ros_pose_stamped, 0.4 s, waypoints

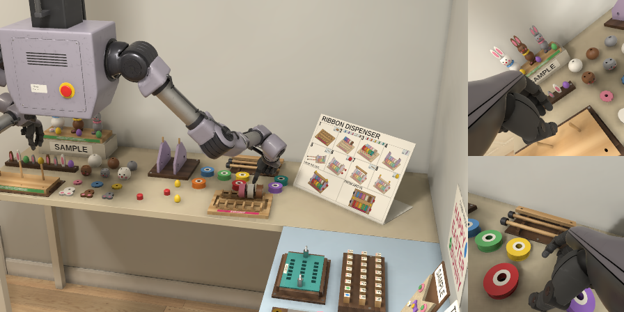R 476 -511 849, 2 38 -92, 99 -10 -2, 42, tips 15 7 124, 24 85 126, 5 44 74, -11 40 66, -27 37 59. L 313 323 975, 0 0 -100, -100 0 0, 20, tips 15 -30 125, 22 -65 126, 5 -64 125, -11 -40 67, -27 -37 59. Base. Camera -1583 -865 1849, 90 19 -40, 21 -98 0
right_pose: {position: {x: 0.4762, y: -0.5107, z: 0.8488}, orientation: {x: -0.728, y: -0.657, z: -0.139, w: 0.138}}
right_gripper: {position: 0.0420}
right_thumb: {thumb_x: 0.0149, thumb_y: 0.0074, thumb_z: 0.1243}
right_index: {index_x: 0.0240, index_y: 0.0851, index_z: 0.1257}
right_middle: {middle_x: 0.0050, middle_y: 0.0437, middle_z: 0.0742}
right_ring: {ring_x: -0.0113, ring_y: 0.0400, ring_z: 0.0657}
right_little: {little_x: -0.0270, little_y: 0.0373, little_z: 0.0594}
left_pose: {position: {x: 0.3126, y: 0.3232, z: 0.9747}, orientation: {x: 0.707, y: -0.707, z: 0.000, w: 0.000}}
left_gripper: {position: 0.0200}
left_thumb: {thumb_x: 0.0152, thumb_y: -0.0295, thumb_z: 0.1246}
left_index: {index_x: 0.0220, index_y: -0.0646, index_z: 0.1256}
left_middle: {middle_x: 0.0050, middle_y: -0.0644, middle_z: 0.1252}
left_ring: {ring_x: -0.0113, ring_y: -0.0399, ring_z: 0.0665}
left_little: {little_x: -0.0270, little_y: -0.0374, little_z: 0.0594}
base: {forward: 0.0000, left: 0.0000, turn_left: 0.000}

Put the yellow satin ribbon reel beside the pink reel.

right_pose: {position: {x: 0.5054, y: -0.4734, z: 0.8521}, orientation: {x: -0.859, y: -0.457, z: -0.199, w: 0.113}}
right_thumb: {thumb_x: 0.0148, thumb_y: 0.0068, thumb_z: 0.1243}
right_index: {index_x: 0.0238, index_y: 0.0851, index_z: 0.1257}
right_middle: {middle_x: 0.0050, middle_y: 0.0438, middle_z: 0.0738}
right_ring: {ring_x: -0.0114, ring_y: 0.0401, ring_z: 0.0656}
right_little: {little_x: -0.0272, little_y: 0.0372, little_z: 0.0594}
left_pose: {position: {x: 0.3125, y: 0.3233, z: 0.9748}, orientation: {x: 0.707, y: -0.707, z: 0.000, w: 0.000}}
left_gripper: {position: 0.0202}
left_thumb: {thumb_x: 0.0153, thumb_y: -0.0294, thumb_z: 0.1246}
left_index: {index_x: 0.0221, index_y: -0.0640, index_z: 0.1258}
left_middle: {middle_x: 0.0050, middle_y: -0.0640, middle_z: 0.1254}
left_ring: {ring_x: -0.0113, ring_y: -0.0407, ring_z: 0.0661}
left_little: {little_x: -0.0267, little_y: -0.0375, little_z: 0.0593}
base: {forward: -0.0001, left: -0.0001, turn_left: 0.000}
